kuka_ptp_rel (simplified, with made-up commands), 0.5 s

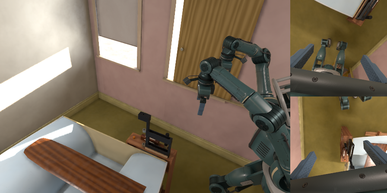R joints -11 142 49 89 145 -110 38, 338 -244 1301, 0 0 -100, 0 100 0, 110. L joints 145 -7 -131 43 -22 106 -141, 460 5 1284, 0 0 -100, 0 -100 0, 110. Torso joints 370. Base. Camera 598 819 1873, 13 -81 -58, -98 -18 4

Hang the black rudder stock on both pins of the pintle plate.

L: PTP_REL {A1 0.05, A2 0.07, A3 0.01, A4 0.12, A5 0.00, A6 -0.05, A7 0.01}
SET_base({forward 5.4, left -71.5, turn_left 5.97})
